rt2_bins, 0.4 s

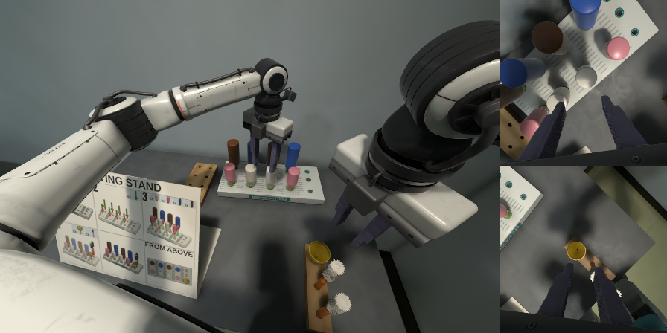R 348 -86 259, 10 -7 -99, -70 -72 -3, 34. L 550 129 173, 1 0 -100, -34 -94 0, 58. Base. Head 20 44. Camera 147 28 560, 67 25 -70, 34 -94 0

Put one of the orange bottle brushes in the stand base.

0 102 154 95 82 105 105 188 100 147 140 129 128 138 140 128 128 128 128 128
